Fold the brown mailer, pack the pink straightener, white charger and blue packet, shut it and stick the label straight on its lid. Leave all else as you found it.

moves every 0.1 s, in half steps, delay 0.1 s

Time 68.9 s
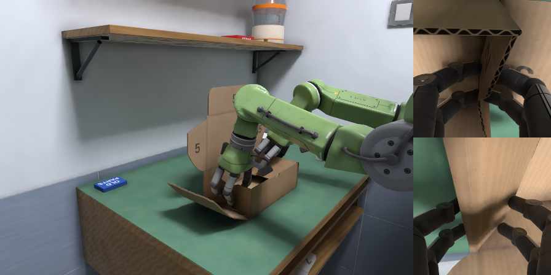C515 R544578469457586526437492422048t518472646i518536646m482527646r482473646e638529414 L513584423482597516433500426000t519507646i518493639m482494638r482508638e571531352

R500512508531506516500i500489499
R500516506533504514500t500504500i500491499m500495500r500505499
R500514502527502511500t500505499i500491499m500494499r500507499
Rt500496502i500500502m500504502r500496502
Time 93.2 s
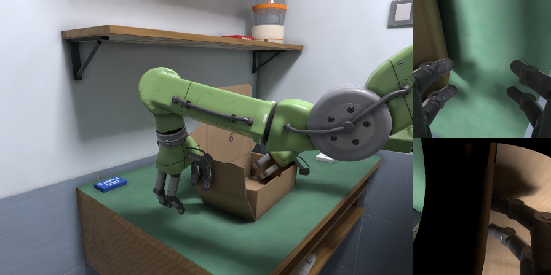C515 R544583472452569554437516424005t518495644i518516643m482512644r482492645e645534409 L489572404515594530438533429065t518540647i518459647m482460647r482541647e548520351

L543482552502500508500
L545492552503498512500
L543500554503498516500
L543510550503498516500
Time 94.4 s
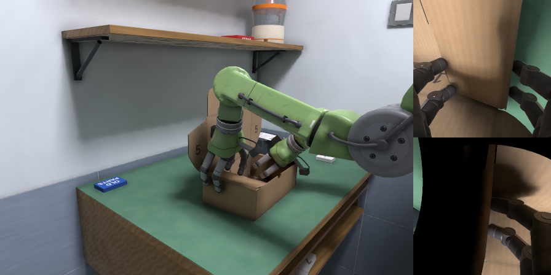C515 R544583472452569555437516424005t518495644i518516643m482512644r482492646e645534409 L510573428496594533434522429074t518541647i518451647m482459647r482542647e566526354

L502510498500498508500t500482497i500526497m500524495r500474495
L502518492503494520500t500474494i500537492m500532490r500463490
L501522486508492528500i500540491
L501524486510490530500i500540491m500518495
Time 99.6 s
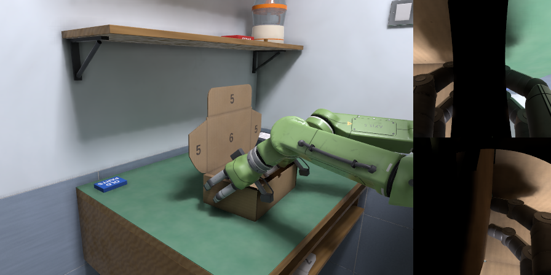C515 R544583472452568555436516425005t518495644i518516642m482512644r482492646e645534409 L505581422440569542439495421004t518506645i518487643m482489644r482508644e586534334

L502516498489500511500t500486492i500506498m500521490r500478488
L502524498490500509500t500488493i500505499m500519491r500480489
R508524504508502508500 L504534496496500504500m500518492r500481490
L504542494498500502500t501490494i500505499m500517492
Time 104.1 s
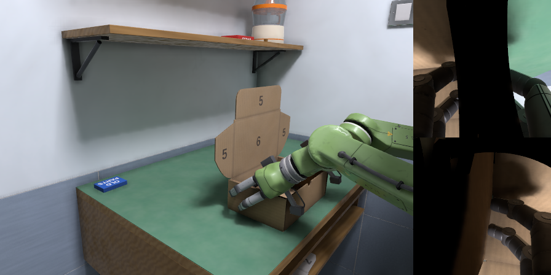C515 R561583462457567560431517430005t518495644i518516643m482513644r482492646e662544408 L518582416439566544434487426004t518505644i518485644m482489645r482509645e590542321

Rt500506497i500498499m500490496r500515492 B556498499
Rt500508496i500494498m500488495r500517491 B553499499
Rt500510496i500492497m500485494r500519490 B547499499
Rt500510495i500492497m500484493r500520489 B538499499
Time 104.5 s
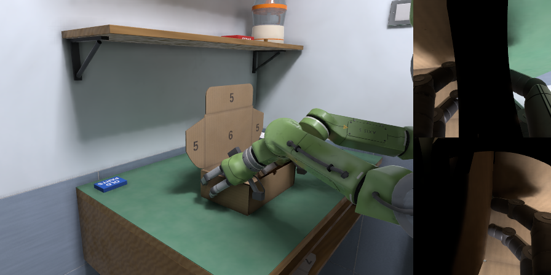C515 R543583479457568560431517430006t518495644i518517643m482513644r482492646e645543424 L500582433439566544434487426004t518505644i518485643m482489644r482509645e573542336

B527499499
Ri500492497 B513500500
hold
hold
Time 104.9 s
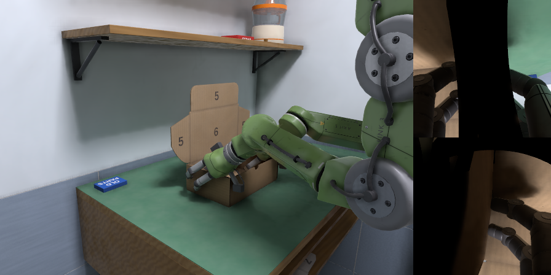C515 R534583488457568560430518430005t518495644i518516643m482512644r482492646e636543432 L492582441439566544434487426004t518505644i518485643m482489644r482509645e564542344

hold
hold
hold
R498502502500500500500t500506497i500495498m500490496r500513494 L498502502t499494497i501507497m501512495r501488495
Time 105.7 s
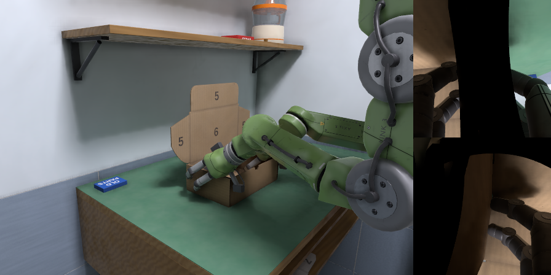C515 R535583487458568560430518431008t518494645i518517643m482514644r482491646e636544432 L492582441439566544433487426007t518507645i518483644m482487645r482510645e564542345

R504452498490500495500t500498500i500502500m500502500r500498500 L504458498496500492500t500502500i500498500m500498500r500502500
R511438491473500488500t500489500i500508501m500508500r500490499 L509448491489498479500t500511500i500492501m500492500r500509500
R519436485459500479500t500482501i500516502m500516501r500483500 L517448485480496463500t500517502i500485502m500486501r500515501
R521436481450498475500t500478501i500521503m500520502r500479500 L521448485475496455500t500522502i500480502m500481501r500519501
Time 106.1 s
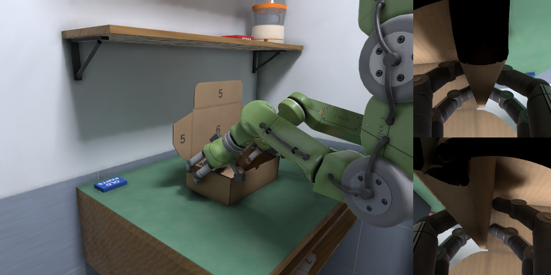C515 R536575486461575553431514429014t518490645i518520643m482517644r482488646e633543432 L493575440444572540433489427014t518510645i518481644m482484645r482513645e563542347

R521440485450494471500t500483501i500517502r500483501 L521450485473496452500t500521501i500478502m500480501r500520501
R524450502462476466500i500509501m500508501 L511452477471496452500t500520500i500478501m500480501r500520500
R529460520476456461500i500502500m500501500 L494456468471498456500t500519500i500479500m500480500r500520500
R536470534485440459500t500498500i500499500 L469462454471498460500t500519500i500480500m500480500r500520500
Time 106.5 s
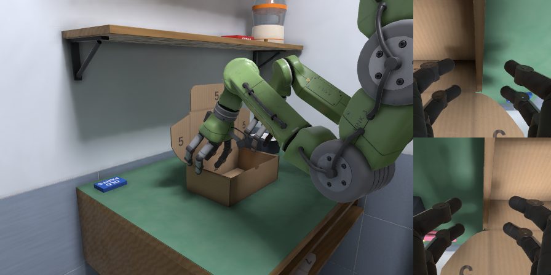C515 R541564483476594523439504421056t518468646i518540646m482535646r482468647e618539438 L497565435470593523433497426064t518536646i518457647m482462646r482535647e555539363

R539474544491430458500i500497500 L448470439472498466500t500519500i500481500m500480500r500520500
R539480548496424464500i500496500 L433482430476500471500t500515500i500486500m500485500r500516500
R537488550496420470500i500495500 L423494429483500479500i500493500m500493500
R533494554498418476500 L414504441494500494500i500500499
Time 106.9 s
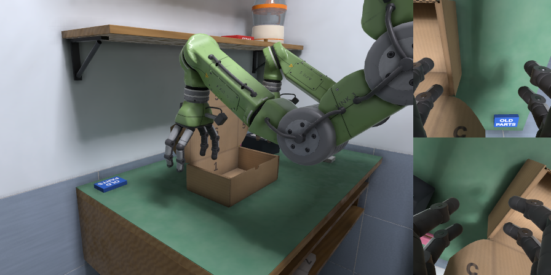C515 R550558493498600508492508401056t518466646i518538646m482535646r482466647e608524446 L486559422497600504433501426113t518561647i518432647m482438647r482560647e541525374

R530498558501416482500 L407510460502500506500i500503500
R524502567503416490500e499460514 L407514480507500512500i500504500
R517504579508418496500 L406516498509500513500i500504500
R499506584514432505500 L409518522511500515500
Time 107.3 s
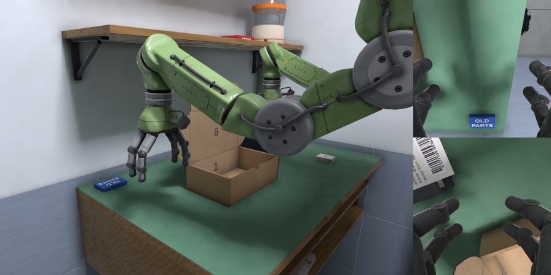C515 R556558504505600508545505411053t518466646i518535646m482535646r482466647e607518449 L469561414496600505433501426113t518563647i518434647m482437647r482563647e533526375

R479510585521452513500 L412520542511498515500
R453508583527474522500 L422520561509498513500
R433508574528492528500 L431520575507500510500
R418508563524500527500 L437520582506500508500
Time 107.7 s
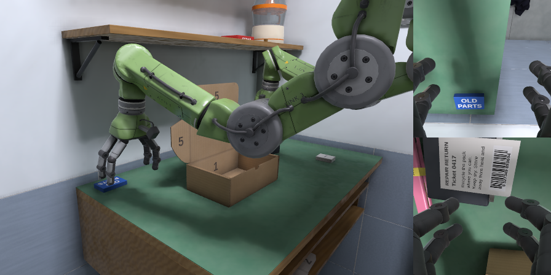C515 R551560523492597521573520435053t518466646i518535646m482535646r482466647e605520454 L450566422488599511433500426110t518563647i518437647m482437647r482563647e522528381

R411508554515500519500 L441520584
R411510546506500506500 L447518581502498504500
R412514540496500496500 L451514577500494504500
R422520533487500485500 L456510569500494502500
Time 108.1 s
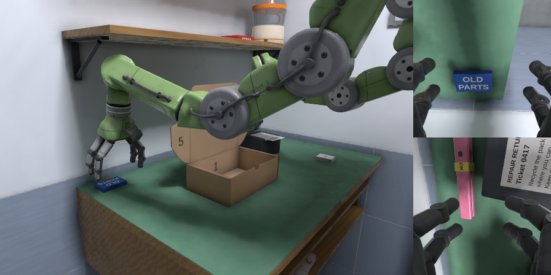C515 R533562536482593531571534438053t518466646i518535646m482535646r482466647e597521462 L437570439486598512433500425110t518563647i518437647m482437647r482563647e510522391

R436522526479502477500 L462508563502494502500
R453522521476502475500 L473506548502496502500
R473524516478500475500 L490502527
R489526513481500477500
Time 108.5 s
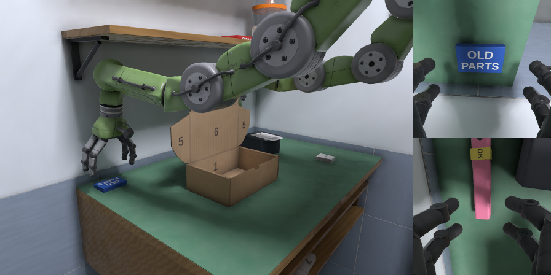C515 R519569543499599515574511434053t518466646i518535646m482535646r482466647e574503481 L428573452486598511437500423110t518563647i518437647m482437647r482563647e500510401

R496514506489500487500 L504496500
R502502500
hold
R502496498500500502500
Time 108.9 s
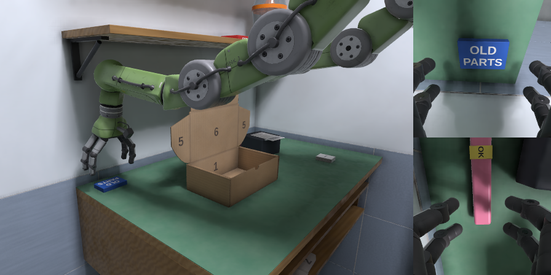C515 R518572544508599508575499434053t518466646i518535646m482535646r482466647e569497486 L428573453485598512437500423110t518563647i518437647m482437647r482563647e501511401

R502498498
hold
hold
hold
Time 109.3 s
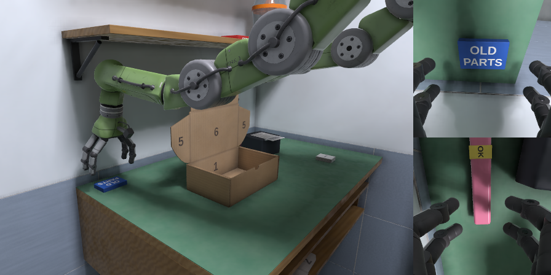C515 R518572544507599508575500434053t518466646i518535646m482535646r482466647e569497486 L428573453485598512437500423110t518563647i518437647m482437647r482563647e501511401

R504496496 L504496498
R506496494 L506494496
L506494496
hold
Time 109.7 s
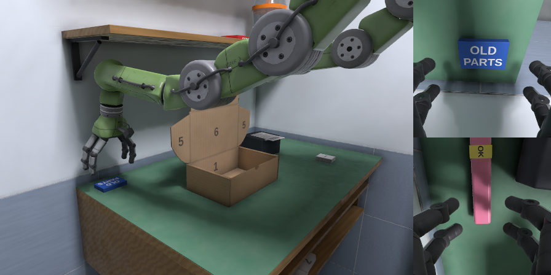C515 R518572544507599508575500434053t518466646i518535646m482535646r482466647e570497485 L428573453485598512437500423110t518563647i518437647m482437647r482563647e501511400

L504498498
Le494470504
hold
hold
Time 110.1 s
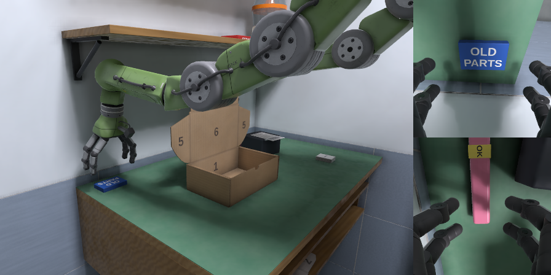C515 R519572544507599508575500434053t518466646i518535646m482535646r482466647e570498485 L429572452485598512437500423110t518563647i518437647m482437647r482563647e501512400

R504518498504500504500t500501500m500499500r500501500 L502498498
R502540498506498506500t500504500i500495500m500495500r500505500
R502550498506498508500
R500544500504498508500t500504500m500495500r500505500
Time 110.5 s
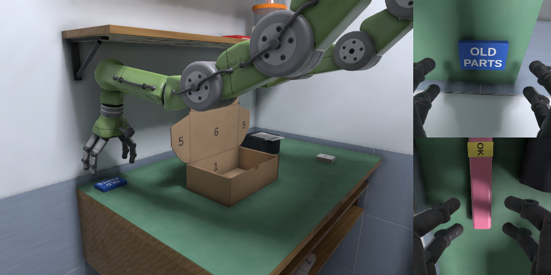C515 R518578544504599511575505434047t518469646i518532646m482531646r482469647e571503484 L428572452485598512437500423110t518563647i518437647m482437647r482563647e501512400

R502540498t500504500i500495500m500495500r500505500
R502530498502500502500t500504500i500495500m500495500r500505500
R504520498t500504500m500495500r500505500
R504512498t500504500i500496500m500496500r500505500
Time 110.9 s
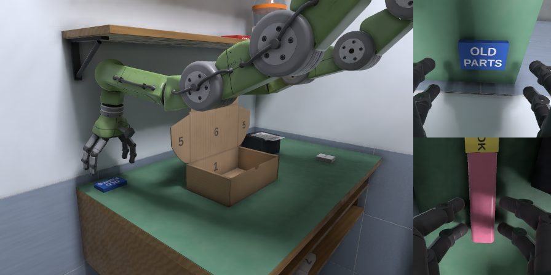C515 R518585544502599512576507435039t518473646i518527646m482527646r482474647e572505484 L428572452485598512437500423110t518563647i518437647m482437647r482563647e501512400

Rt500504500i500496500m500496500r500505500
Rt500504500i500496500m500496500r500505500
Rt500504500i500496500m500496500r500505500
Rt500504500i500496500m500499500r500501499
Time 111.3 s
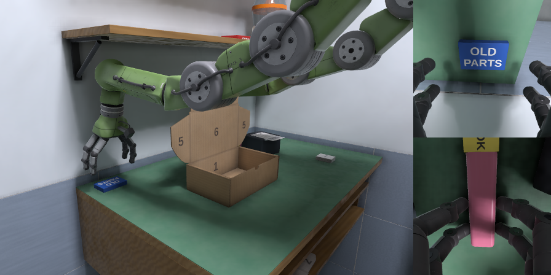C515 R518587544502599513575507435029t518479646i518523647m482523647r482479647e572505484 L429572452485598512437500423110t518563647i518437647m482437647r482563647e501512400

Rt500504500i500501500m500501500r500500499
Rt500504499i500494498m500493498r500508497
R502490498t500511496i500482494m500481493r500520493
R502482498t500518492i500471488m500470487r500529488
R502470498t500519492i500470487m500469487r500529487
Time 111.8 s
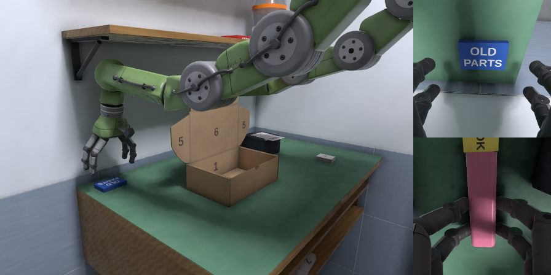C515 R518585544502599512576507435025t518480646i518521646m482521646r482481646e572505483 L428572452485598512437500423110t518563647i518437647m482437647r482563647e501512400

R504460498i500472487m500471487
R504454498
R502450498
R502466498
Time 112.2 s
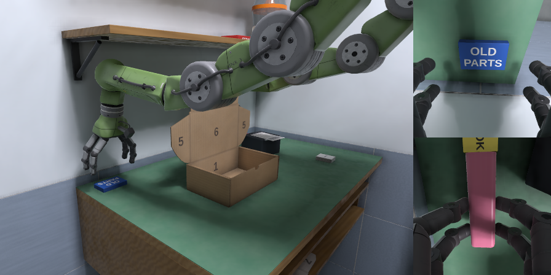C515 R518578544501599512575507435024t518481646i518521646m482521646r482481646e573505483 L428572452485598512437500423110t518563647i518437647m482437647r482563647e501512400

hold
hold
hold
hold
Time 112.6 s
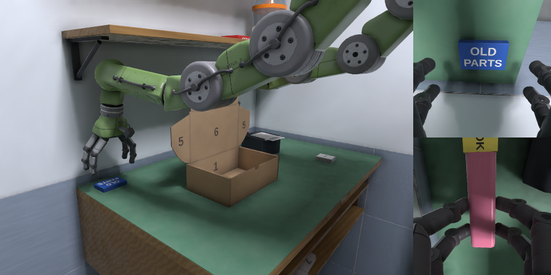C515 R518575544501599512575507435024t518481646i518521646m482521646r482481646e573504482 L428572452485598512437500423110t518563647i518437647m482437647r482563647e501512400

R504470498516502505500
R506444498531504510500
R514440493533504518500
R518450495530502524500
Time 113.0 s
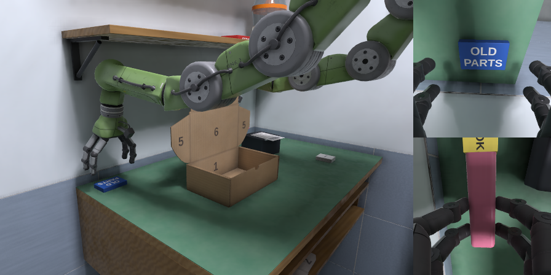C515 R519567544494596529573523436024t518481646i518521646m482521646r482481646e580512474 L428572452485598512437500423110t518563647i518437647m482437647r482563647e501512400

R524460495526500524500
R532464494521500523500
R551472485515500517500
R568480472509500509500
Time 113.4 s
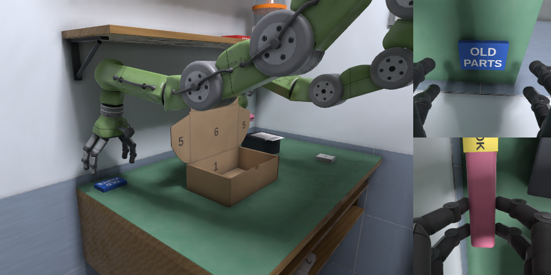C515 R524560543480589542568544441024t518481646i518521646m482521646r482481646e590519466 L429572452485598512437500423110t518563647i518437647m482437647r482563647e501512400

R581488457502500500500
R587494444498500494500
R586498438491500489500
R582500433485500483500
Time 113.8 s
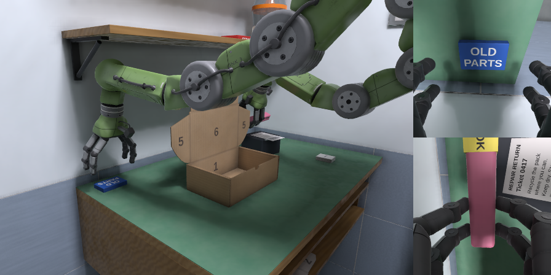C515 R541558534479588543567545441024t518481646i518521646m482521646r482481646e603525455 L429572452485598512437500423110t518563647i518437647m482437647r482563647e501511400

R580500431480500475500
R575502425476500471500
R550502409476502473500
R523502394481502477500
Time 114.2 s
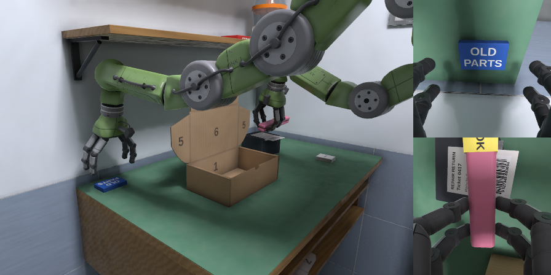C515 R557558518493595530573525436024t518481646i518521646m482521646r482481646e611524447 L429572452485598512437500423110t518563647i518437647m482437647r482563647e501511400

R493502390487500483500e510478475 Le498500502
R469504394491500489500e503484482
R450504399494500492500e489492491
R436504406e474496498
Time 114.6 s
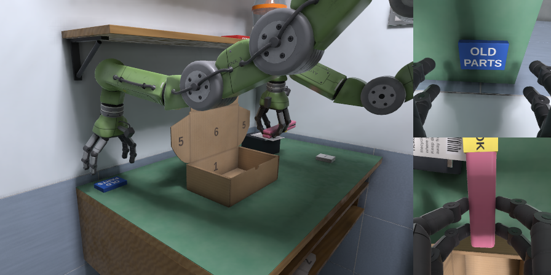C515 R553558493503598522574512434024t518481646i518521646m482521646r482481646e613520441 L429572452485598512437500423110t518563647i518437647m482437647r482563647e501511400

R428504410e464496502
R424502413e454496501
R424502413e448494499
R426502412e446492495
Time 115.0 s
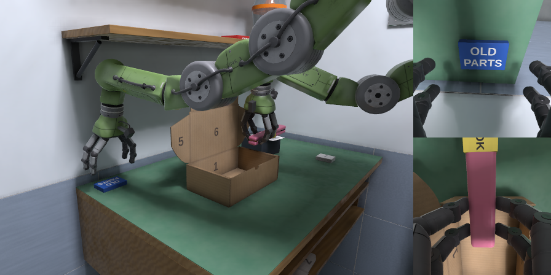C515 R537559475504598521575511434024t518481646i518521646m482521646r482481646e605519440 L428572452485598512437500423110t518563647i518437647m482437647r482563647e501512400

R428500414
R429500418
R427500422
R427502426
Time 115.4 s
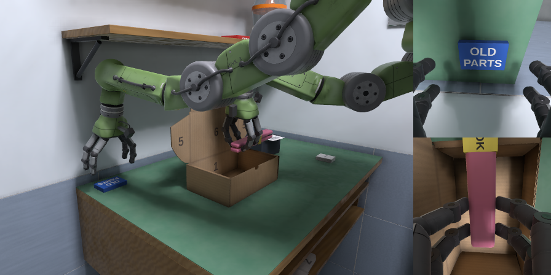C515 R523560460505598521575511434024t518481646i518521646m482521646r482481646e597518439 L428572452485598512437500423110t518563647i518437647m482437647r482563647e501512400

R430504432
R436512440
R454540469496500502500t500519491m500472488
R476570498494500504500
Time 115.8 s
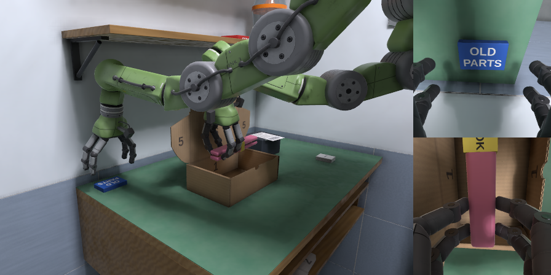C515 R509562447505598521575511434024t518481646i518521646m482521646r482481646e583516435 L428573452485598512437500423110t518563647i518437647m482437647r482563647e501512400

R492578506
R500570504
R502560502
R502550500
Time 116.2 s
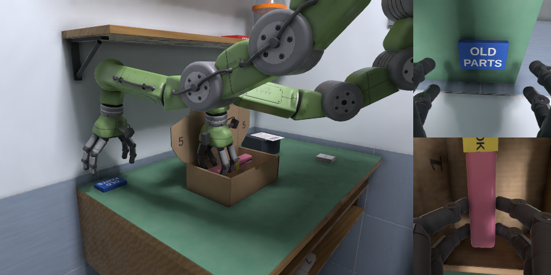C515 R506579448503598518574510434024t518481646i518521646m482521646r482481646e582524436 L428572452485598512437500423110t518563647i518437647m482437647r482563647e501512400

R502538500
R502526500
R502512500
hold
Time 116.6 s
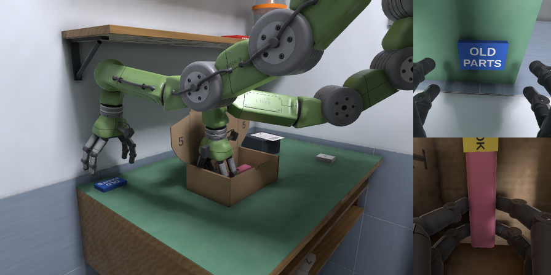C515 R506586448503598518574510434024t518481646i518521646m482521646r482481646e582526436 L428573452485598512437500423110t518563647i518437647m482437647r482563647e501512400

hold
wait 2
R504498502
R504500502
hold
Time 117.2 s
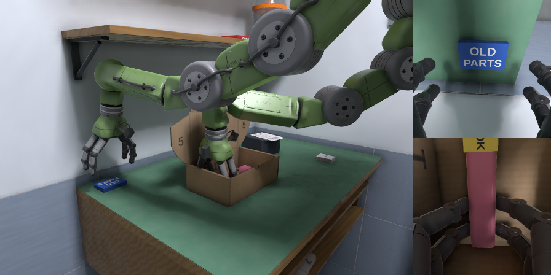C515 R506586448503598518574510434024t518481646i518521646m482521646r482481646e582526436 L428572452485598512437500423110t518563647i518437647m482437647r482563647e501512400

hold
R502502502t500514494i500478491m500478492r500522491
Rt500505498i500492498m500492498r500508498
R502500500t500499500i500501500m500501500r500499500
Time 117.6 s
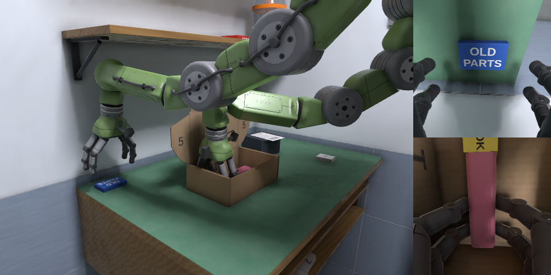C515 R506586448502598518574510434024t518480646i518521646m482521646r482481646e582526436 L428572452485598512437500423110t518563647i518437647m482437647r482563647e501512400

R502496500t500499500m500501500r500499500
R504480502t500499500i500502500m500502500r500499500
R504460500t500498500i500502500m500502500r500499500
R508438496t500496500i500504500m500504500r500496500
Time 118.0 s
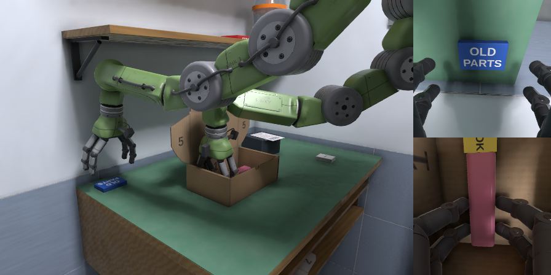C515 R506582448503598518574510434030t518478646i518524646m482524646r482478646e582525436 L428573452485598512437500423110t518563647i518437647m482437647r482563647e501512400

R513424491i500503500m500503500
R515418489m500502500r500496500
R513424489t500498500i500501500r500497500
R510452493
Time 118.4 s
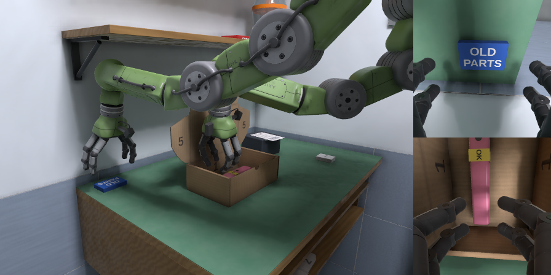C515 R509566446502598518574511434036t518474646i518526646m482527646r482474646e583520435 L428572452485598512437500423110t518563647i518437647m482437647r482563647e501512400

Ri500501500
hold
Rm500501500
L502500500t500498500i500503500m500502500r500498500
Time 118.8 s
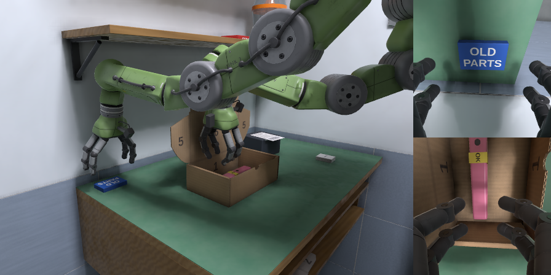C515 R509564446503598519574510434038t518473646i518527646m482527646r482473646e583519435 L428572452485598512437500423110t518563647i518437647m482437647r482563647e501512400

L502518500t500495500i500505500m500504500r500496500
L502538500i500505500r500496500
R502498500 L502546500i500505500m500504500r500496500
L500544500t500498500i500505500m500504500r500496500
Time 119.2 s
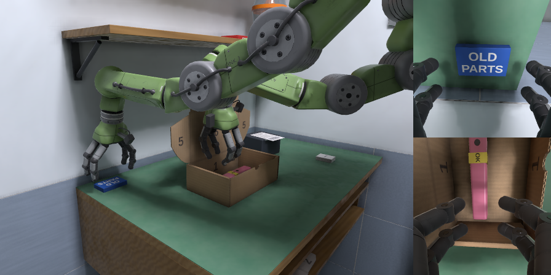C515 R509564446503598519574510434038t518473646i518527647m482527646r482473646e583519435 L428578452486598512437500423101t518559647i518442647m482441647r482559647e501512401

L502538500t500498500i500505500m500504500r500496500
L502528500t500497500i500505500m500504500r500496500
L504520500t500497500i500505500m500504500r500495500
L504512500t500497500i500505500m500504500r500495500
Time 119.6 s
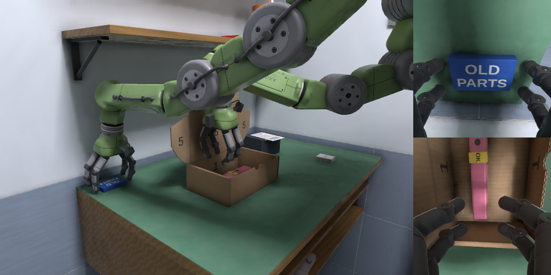C515 R509564446503598519574510434038t518473646i518527647m482527646r482473646e583519435 L428586452486598512437500423093t518556647i518447647m482445647r482555647e500511401

Lt500497500i500505500m500505500r500495500
L504502498t500496500i500506500m500505500r500495500
Lt500496500m500505500r500495500
Lt500496500i500506501m500505500r500495500
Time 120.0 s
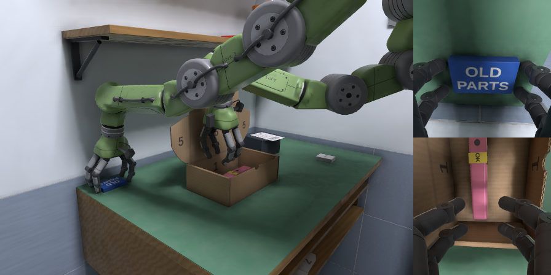C515 R509564446503598519574510434038t518473646i518527647m482527646r482473646e583519435 L428587453486598512437500423086t518552647i518450646m482450647r482549647e499511401

Lt500496500i500506501m500505500r500495500
Lt500496500m500505500r500495500
Lt500497500m500500499r500500499
L504498498t500497500m500499500r500501500
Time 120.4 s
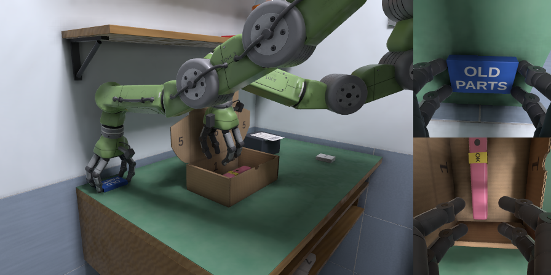C515 R509564446503598519574510434038t518473646i518527647m482527646r482473646e583519435 L428587453486598512437501423080t518547647i518451646m482453647r482546647e499511401

L504480498t500497500
L502456498t500501500i500501500
L502430500t500497500i500505500m500507500r500493500
L504422500t500492499i500511499m500514499r500486499
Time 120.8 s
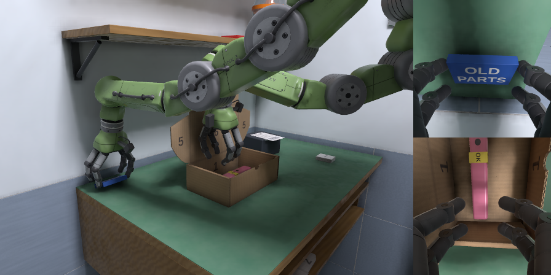C515 R509564446503598519574510434038t518473646i518527647m482527646r482473646e583519435 L428581452485598512437500423078t518547647i518453647m482452647r482547647e500512401

L504444500t500488500i500516499m500518499r500482499
hold
Lt500485499i500520498m500512498r500488498
Li500521498
